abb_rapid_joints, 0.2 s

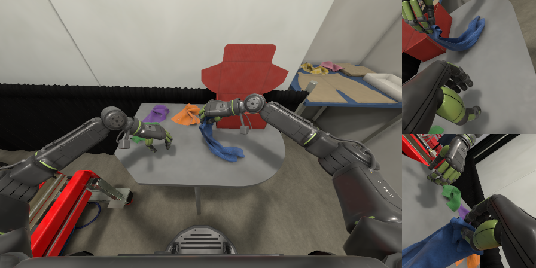R joints 64 36 -64 91 98 -44 -53, 551 -23 948, 34 34 -88, 4 93 38, 2, tips 19 43 122, 22 61 126, 4 59 126, -13 52 121, -27 55 109. L joints 51 54 -53 106 86 -66 -27, 452 177 879, 0 0 -100, -37 93 0, 40, tips 15 -19 124, 21 -75 125, 4 -74 125, -13 -75 122, -28 -77 109. Torso joints 394. Base. Head 0 48. Camera 102 1 1361, 67 0 -74, 0 -100 0
T_ROB_R: MoveAbsJ [63.9,36.0,-63.7,90.6,97.7,-43.7,-52.7], vmax, fine, tool0;
T_ROB_R: g_MoveTo 2.0;
T_ROB_R: Set_thumb [18.5,42.7,121.7];
T_ROB_R: Set_index [21.9,60.7,126.2];
T_ROB_R: Set_middle [4.5,58.6,125.6];
T_ROB_R: Set_ring [-13.0,52.3,121.4];
T_ROB_R: Set_little [-27.3,54.6,109.4];
T_ROB_L: MoveAbsJ [50.7,53.6,-52.8,106.3,85.8,-66.0,-27.0], vmax, fine, tool0;
T_ROB_L: g_MoveTo 40.1;
T_ROB_L: Set_thumb [14.7,-19.3,124.4];
T_ROB_L: Set_index [20.7,-74.6,125.4];
T_ROB_L: Set_middle [4.0,-74.3,125.3];
T_ROB_L: Set_ring [-12.7,-75.2,121.6];
T_ROB_L: Set_little [-27.5,-76.7,109.0];
Set_torso [394.1];
Set_base [0.0,0.0,0.0];
Set_head [-0.1,47.9];

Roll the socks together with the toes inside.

T_ROB_R: MoveAbsJ [61.9,32.7,-62.3,85.6,101.7,-44.9,-59.2], vmax, fine, tool0;
T_ROB_R: g_MoveTo 0.0;
T_ROB_R: Set_thumb [17.9,63.1,112.0];
T_ROB_R: Set_index [19.9,43.1,119.7];
T_ROB_R: Set_middle [4.8,49.6,121.4];
T_ROB_R: Set_ring [-13.0,52.1,121.3];
T_ROB_R: Set_little [-27.2,54.6,109.4];
T_ROB_L: g_MoveTo 40.2;
T_ROB_L: Set_thumb [14.8,-19.1,124.4];
T_ROB_L: Set_index [20.7,-74.6,125.3];
T_ROB_L: Set_middle [4.0,-73.9,125.2];
T_ROB_L: Set_little [-27.4,-77.2,109.0];
